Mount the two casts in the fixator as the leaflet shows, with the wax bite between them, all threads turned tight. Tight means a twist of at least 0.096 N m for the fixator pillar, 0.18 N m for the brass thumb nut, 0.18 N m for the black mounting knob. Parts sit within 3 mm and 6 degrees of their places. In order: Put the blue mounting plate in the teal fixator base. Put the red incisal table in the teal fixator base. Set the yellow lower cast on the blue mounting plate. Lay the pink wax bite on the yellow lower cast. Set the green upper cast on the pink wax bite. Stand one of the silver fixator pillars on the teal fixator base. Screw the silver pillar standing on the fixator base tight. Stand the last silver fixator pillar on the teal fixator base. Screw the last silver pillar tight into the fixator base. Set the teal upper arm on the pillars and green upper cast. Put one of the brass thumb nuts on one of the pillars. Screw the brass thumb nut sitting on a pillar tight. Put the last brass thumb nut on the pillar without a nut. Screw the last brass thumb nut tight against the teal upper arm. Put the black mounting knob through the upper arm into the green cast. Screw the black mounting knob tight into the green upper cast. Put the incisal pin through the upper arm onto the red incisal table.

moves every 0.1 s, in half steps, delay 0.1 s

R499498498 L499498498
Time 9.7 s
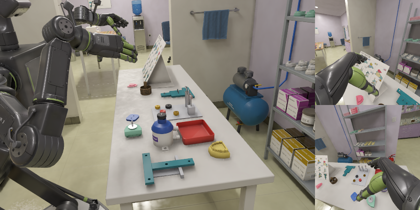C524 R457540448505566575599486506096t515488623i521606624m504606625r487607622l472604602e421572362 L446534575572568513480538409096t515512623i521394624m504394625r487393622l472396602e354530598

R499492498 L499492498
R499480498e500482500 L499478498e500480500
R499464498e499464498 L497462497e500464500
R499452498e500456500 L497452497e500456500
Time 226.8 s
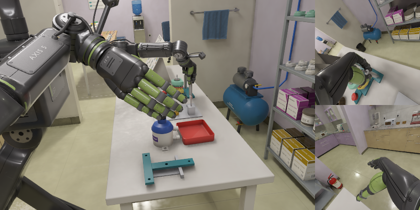C524 R497541361571564529538500408096t515488623i521606624m504606625r487607622l472604602e427538305 L531602545501600507454506411008t511466624i523447625m508439626r490458562l479460556e444554539

Lt501501499i503500500m501499499
Lt502504500i506498500m499496499
Lt502505500i505497500m498496499
Lt504503501i503495501m496498500
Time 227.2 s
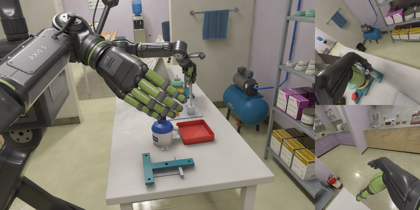C524 R497541361571564529538500408096t515488623i521606624m504606625r487607622l472604602e427538305 L531603545500600507454506411012t510468624i528448625m510436625r490458562l479460556e444554539

Lt508501500i498492500m493501500
Lt511498500i495491500m491505500
Lt510497500i494493500m493506500
Lt504494499i495499500m497507500
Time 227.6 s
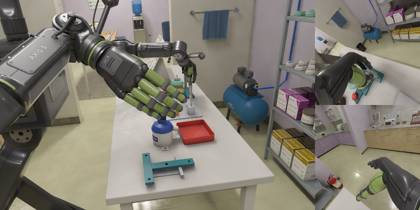C524 R497541362571564529538500408096t515488623i521606624m504606625r487607622l472604602e427538305 L531603545500600507454506411016t520469624i525439625m501437625r490458562l479460556e444554539

Lt498488498i496507499m502509498
Lt494485496i497512497m505511496
Lt491489497i498513496m504506497
Lm503505498
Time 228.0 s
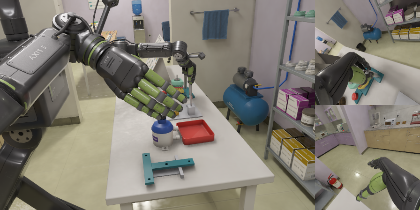C524 R497541361571564529538500408096t515488623i521606624m504606625r487607622l472604602e427538305 L531603545500600507454506411007t521464624i520441625m502444624r490458562l479460556e444554539

Lt492489496i500512496m502505498
Lt493488495m502506497
Lt494487495i500512497m503506497
Lt495485495i500512497m503507496
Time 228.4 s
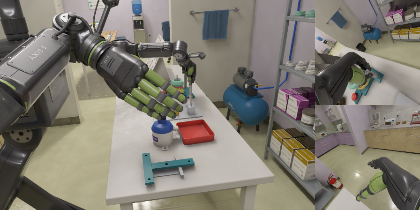C524 R497541361571564529538500408096t515488623i521606624m504606625r487607622l472604602e427538305 L531603545500600507454506411008t516466624i521443625m504441625r490458562l479460556e444554539

Lm503507496
Lt497484495i499511497
Li499510497m501508496
Lt500499500i502501500m501499499
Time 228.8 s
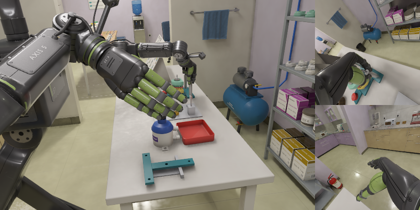C524 R497541361571564529538500408096t515488623i521606624m504606625r487607622l472604602e427538305 L531603545500600507454506411008t510466624i523448625m509439626r490458562l479460556e444554539

Lt501503500i505498500m500497499
Lt501504500i505497501m499496500
Lt503504500i504497501m497498500
Lt506502500i500494500m494500500
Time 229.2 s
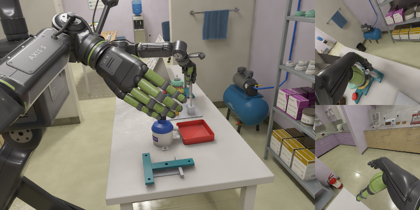C524 R496541361571564529538500408096t515488623i521606624m504606625r487607622l472604602e427538305 L531603545500600507454506411014t510469624i529446626m510435625r490458562l479460556e444554539

Lt510499500i496492500m491504500
Lt510497500i494492500m492505500
Lt506495499i494496499m496506499
Lt500491498i495504498m501508498
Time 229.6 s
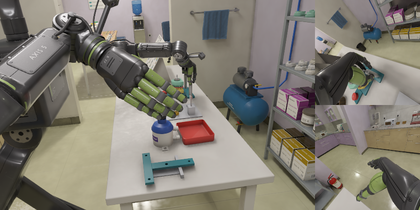C524 R497541361571564529538500408096t515488623i521606624m504606625r487607622l472604602e427538305 L531603545500600507454506411015t521468624i524438626m500438625r490458562l479460556e444554539

Lt496486497i496510498m504510497
Lt494485496i498512497m504510496
Lt492489497i499513496m503506498
Lt492489496m502505498
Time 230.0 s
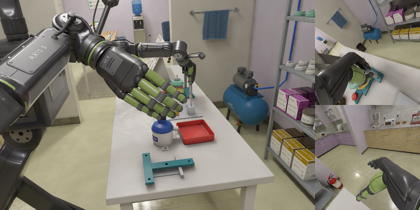C524 R497541361571564529538500408096t515488623i521606624m504606625r487607622l472604602e427538305 L531603545500600507454506411007t520464624i520441625m502443624r490458562l479460556e444554539

Li500512496m502505497
Lt493487495i501512496m503506496
Lt494486495i501512497
Lt495485494m503507496
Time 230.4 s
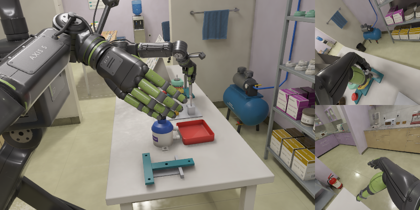C524 R497541361571564529538500408096t515488623i521606624m504606625r487607622l472604602e427538305 L531603545500600507454506411009t515466624i522444625m505440625r490458562l479460556e444554539

Lt497484494i499511497m502508496
Lm502509496
Li499510497m501509496
Lt503488497i500504499m499507497
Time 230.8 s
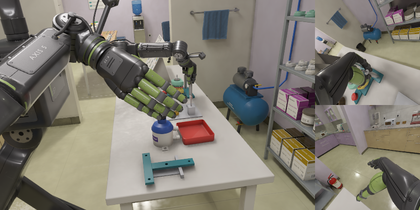C524 R497541361571564529538500408096t515488623i521606624m504606625r487607622l472604602e427538305 L531603545500600507454506411007t509466624i524448625m510439625r490458562l479460556e444554539

Lt503498499i503499500m498500499
Lt502505500i505496501m498495500
hold
Lt502503500i503496500m498498500
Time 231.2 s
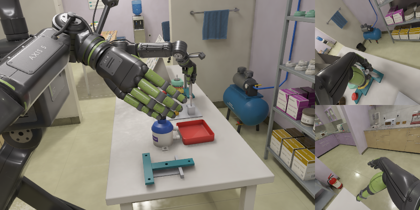C524 R497541361571564529538500408096t515488623i521606624m504606625r487607622l472604602e427538305 L531603545500600507454506411012t511468624i528447625m509435625r490458562l479460556e444554539

Lt504501500i500496500m496500500
Lt505500500i499496500m495502500
Lt499500500i500501500m501500500
Lt500501500i498495500m502500500r500501501l500500501
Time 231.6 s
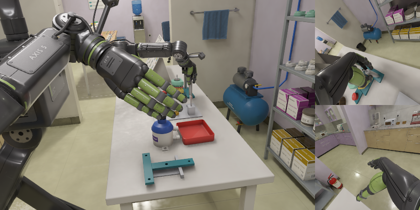C524 R497541362571564529538500408096t515488623i521606624m504606625r487607622l472604602e427538305 L531603545500600507454506411016t515470624i529443625m505435625r490458562l479460556e444554539

Lt501502501i495491500m501500500r500500502l500502503
hold
Lt501495500i497505500m499505500r500502503l500501503
L498500501t500494500i499504500
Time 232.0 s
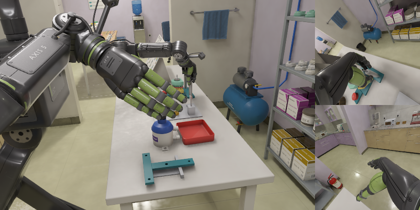C524 R497541361571564529538500408096t515488623i521606624m504606625r487607622l472604602e427538305 L531603545500600507454506411022t515472624i524435625m506435625r490458564l479461559e444554539

Lt500494500i500505500m500505500
L499500498t500501500i500505500m500505500
Lt500501500m500500499
Li500506500
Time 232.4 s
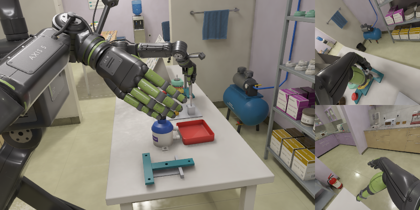C524 R497541361571564529538500408096t515488623i521606624m504606625r487607622l472604602e427538305 L531603545500600507454506411012t515468625i524442626m506439626r490460566l478461560e444554539

L497500500t501494499i499502499m500504499l501500499
Lt501489497i498503498m500506499r500500497l501500497
hold
Lt501490497i499505498m500506498r500500497l501500497
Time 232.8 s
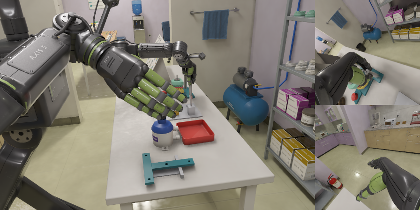C524 R497541362571564529538500408096t515488623i521606624m504606625r487607622l472604602e427538305 L531603545500600507454506411010t515467624i523443625m506439626r490460564l479461558e444555539

Lr500500497l501499497
Lm499507497r500500497
Lr500500497l500500498
Li499504498r500500497l500500498
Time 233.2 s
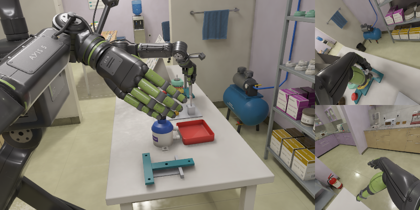C524 R497541361571564529538500408096t515488623i521606624m504606625r487607622l472604602e427538305 L531603545500600507454506411010t515466624i524444625m506440625r490460561l479460555e444555539

hold
hold
Lt500491498m500505498r500500502l500500501
Lt501503500i503498500m498497500r500500503l500500502
Lt501505500i504497500m497496500r500500503l500501503
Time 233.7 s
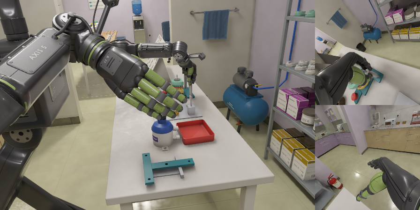C524 R497541361571564529538500408096t515488623i521606624m504606625r487607622l472604602e427538305 L531603545500600507454506411010t515466624i524444625m506440625r491460559l479460553e444555539

Lt503504500i502496500m496498500r500500503l501501503
Lt504501500i499496500m496500500
Lt505499500i497496500m496502500r500500502
Lt503498500i497498500m498503500l500500501
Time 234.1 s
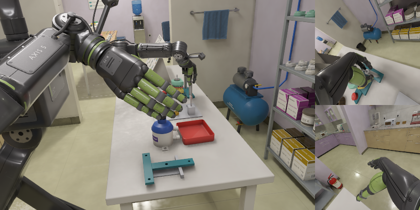C524 R497541361571564529538500408096t515488623i521606624m504606625r487607622l472604602e427538305 L531603545500600507454506411017t518470624i526440625m501437625r491461563l479462557e444555539

Lt500494499i497503500m501505499r500500502l500500501
Lt497488497i496509498m504509497l500500501
Lt495484496i496512497m504511496l500500501
Lt493488497i498512496m503507498
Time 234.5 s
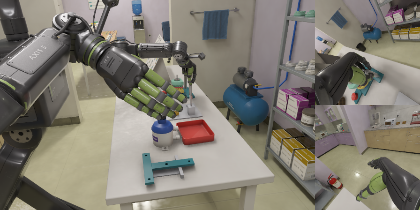C524 R497541361571564529538500408096t515488623i521606624m504606625r487607622l472604602e427538305 L531603545500600507454506411009t520465624i522441625m501442624r491461565l479462558e444555539

Lm502506498
Lt494488496m503506497
Li500511497r500500501
Lt494486495i500512497m503506497l501500501
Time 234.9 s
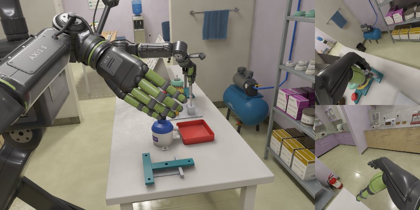C524 R497541361571564529538500408096t515488623i521606624m504606625r487607622l472604602e427538305 L531603545500600507454506411008t517465624i521442625m503442625r491461565l479462559e444554539

Li500512497
Lm502508496
Lt497484495i499511497m502508496
hold
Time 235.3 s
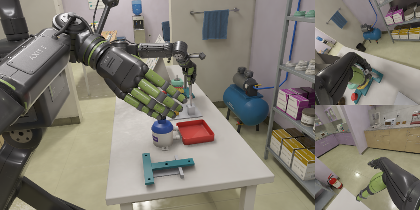C524 R497541361571564529538500408096t515488623i521606624m504606625r487607622l472604602e427538305 L531603545500600507454506411008t511466624i523447625m507439626r491461566l480462559e444554539

Lt500501500i503500500m501499499
Lt502504500i505497500m499497499
Lt502505500i505496500m499496499
Lt503504500i503496500m497498500
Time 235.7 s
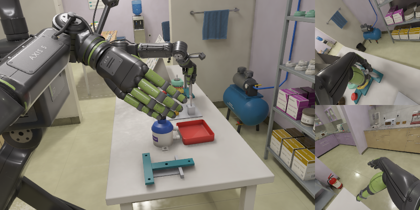C524 R497541361571564529538500408096t515488623i521606624m504606625r487607622l472604602e427538305 L531603545500600507454506411010t509467624i526449625m510436625r491461566l480462559e444555539

Lt506502500i500494500m494500500
Lt509500500i496492500m492504500
Lt509498500i495493500m493505500
Lt505495500i495498500m497506500
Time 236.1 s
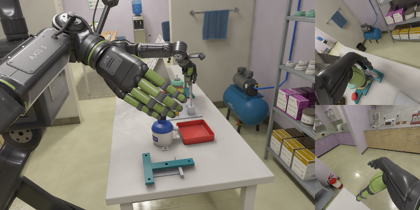C524 R497541362571564529538500408096t515488623i521606624m504606625r487607622l472604602e427538305 L531603545500600507454506411017t516471624i527441625m503436625r491461566l480462559e444555539

Lt500489498i496505499m501508499
Lt496485496i496511498m504511497
Lt492488497i497513497m504508498
Lm503506498
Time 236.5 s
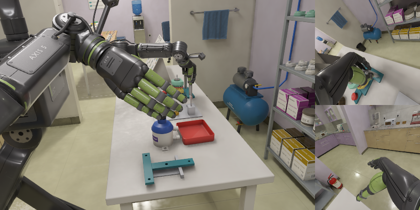C524 R497541361571564529538500408096t515488623i521606624m504606625r487607622l472604602e427538305 L531603545500600507454506411008t519465624i521441625m502443625r491461566l480462559e444555539

Li500511496m502506497
Lt495487495i500511496m502506496
Lt496486495i500511496
Li500511497m503507496
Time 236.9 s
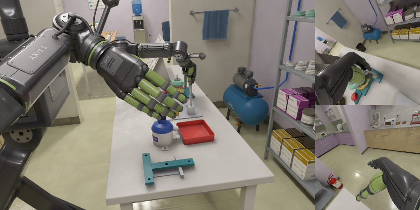C524 R497541361571564529538500408096t515488623i521606624m504606625r487607622l472604602e427538305 L531603545500600507454506411008t515466625i521444625m504441626r491461566l480462559e444554539

Lt497485495
Lt498484495i499510497m502508496
Li499510497m501509496
Lt500501500i502501500m502500499
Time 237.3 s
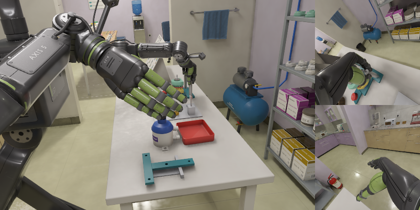C524 R497541361571564529538500408096t515488623i521606624m504606625r487607622l472604602e427538305 L531603545500600507454506411008t511466624i524447625m508439626r491461566l480462559e444554539

Lt501503500i504498500m500498499
Lt501505500i505496501m499496499
Lt501504500m498497500
Lt504503500i501495500m495499500
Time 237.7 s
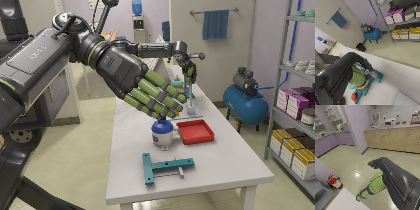C524 R497541361571564529538500408096t515488623i521606624m504606625r487607622l472604602e427538305 L531603545500600507454506411012t510469624i528447625m510436625r491461566l480462559e444555539

Lt508500500i497493500m492503500
Lt510498500i495492500m492505500
Lt507496500i495496500m495505500
Lt502492499i496502499m500507499
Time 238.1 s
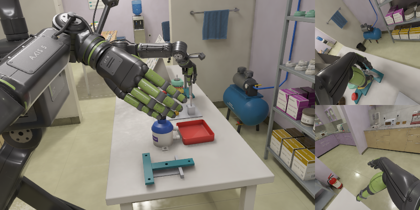C524 R497541361571564529538500408096t515488623i521606624m504606625r487607622l472604602e427538305 L531603545500600507454506411017t518471624i526440625m501437625r491461566l480462559e444555539

Lt497486497i496509498m503510497
Lt495484496i496512497m504511496
Lt493489497i498512497m503506498
Lt493489496
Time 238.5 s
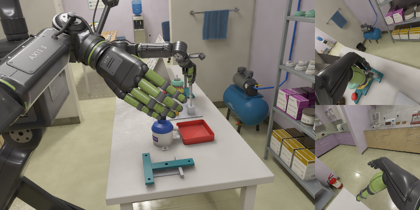C524 R497541361571564529538500408096t515488623i521606624m504606625r487607622l472604602e427538305 L531603545500600507454506411007t519464624i521441625m502443625r491461566l480462559e444555539

Lm503506497
Lt494487495i500511496
Li500511496m503507496
Lt496485495i500511497m503507496
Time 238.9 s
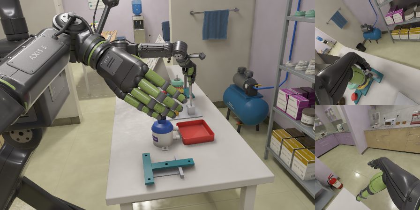C524 R497541361571564529538500408096t515488623i521606624m504606625r487607622l472604602e427538305 L531603545500600507454506411009t515466624i522444625m504441626r491461566l480462559e444554539

Lt497484495i499511497
Lt498484495i499510497m501508496
Lm500509496
Lt501502500i503499500m501499499
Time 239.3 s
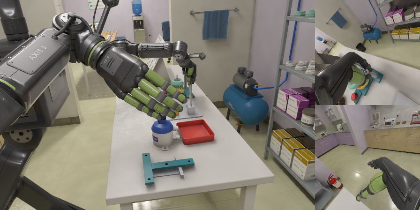C524 R497541361571564529538500408096t515488623i521606624m504606625r487607622l472604602e427538305 L531603545500600507454506411007t509466624i524449625m509438626r491461566l480462559e444554539

Lt502505501i506497501m499496500
Lt502505500i505496501
Lt504504500i503495501m496498500
Lt507502500i498493500m493501500
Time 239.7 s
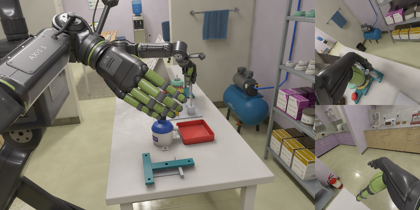C524 R496541361571564529538500408096t515488623i521606624m504606625r487607622l472604602e427538305 L531603545500600507454506411013t510469624i529447625m509435626r491461566l480462559e444555539

Lt510499500i495492500m492504500
Lt508498500i495493500m494505500
Lt503494499i496499499m498506499
Lt498488497i496507498m502509497
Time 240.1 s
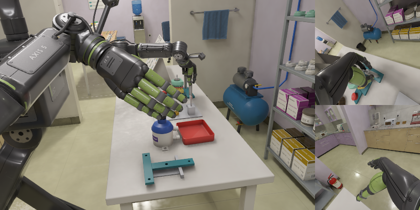C524 R497541361571564529538500408096t515488623i521606624m504606625r487607622l472604602e427538305 L531603545500600507454506411017t520470624i525439625m500438626r491461566l480462559e444555539

Lt496484496i496512497m504511496
Lt493488497i497512497m504507498
hold
Lt494488496i500511496m502506497
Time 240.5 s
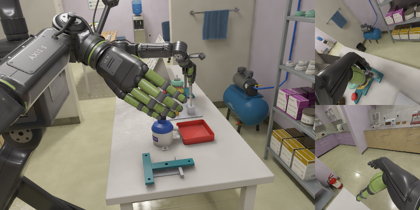C524 R497541361571564529538500408096t515488623i521606624m504606625r487607622l472604602e427538305 L531603545500600507454506411008t518465624i521442625m503443625r491461566l480462559e444555539

Lt495487496m502506497
Lt495486495i500511496m502506496
Li500511497m503507496
Lt497485495i500511497
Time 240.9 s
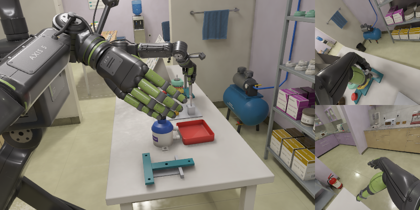C524 R497541361571564529538500408096t515488623i521606624m504606625r487607622l472604602e427538305 L531603545500600507454506411009t514466624i522444624m505440626r491461566l480462559e444554539

Li499511497m502508496
Lt499484495m501509496
Lt500501500i502500500m502500499
Lt500504501i505498501m500497500
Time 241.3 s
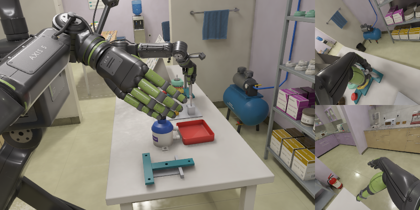C524 R497541361571564529538500408096t515488623i521606624m504606625r487607622l472604602e427538305 L531603545500600507454506411007t510466624i524449624m509438626r491461566l480462559e444554539

Lt501505500i506497501m499496500
Lt502504500i504497501m497497500
Lt506502500i500495500m494500500
Lt509500500i496493500m492503500
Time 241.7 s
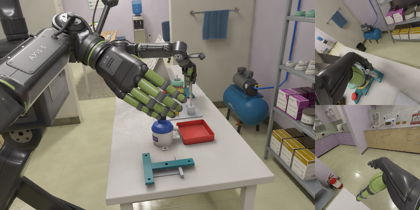C524 R496541361571564529538500408096t515488623i521606624m504606625r487607622l472604602e427538305 L531603545500600507454506411015t510470624i530446625m509434626r491461566l480462559e444555539

Lt510498500i494492500m492505500
Lt506496499i495496499m496505499
Lt500491498i496504498m501508498
Lt496485497i496510498m504511497
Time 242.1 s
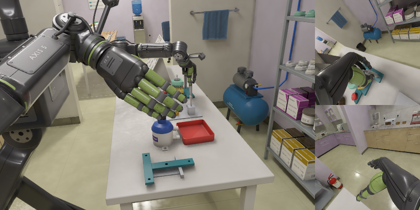C524 R497541361571564529538500408096t515488623i521606624m504606625r487607622l472604602e427538305 L531603545500600507454506411016t521469624i524438625m500439625r491461566l480462559e444555539

Lt495484496i497511497m504511496
Lt493489497i498512497m503506498
hold
Lt493488496i500512496m502506497
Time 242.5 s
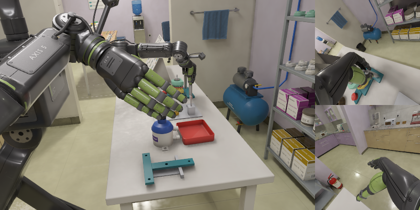C524 R497541361571564529538500408096t515488623i521606624m504606625r487607622l472604602e427538305 L531603545500600507454506411008t518465624i521442625m503443625r491461566l480462559e444554539

Lm502506496
Lt495486495i500512496m503507496
Lt496485495i500511497m503508496
Li500511497
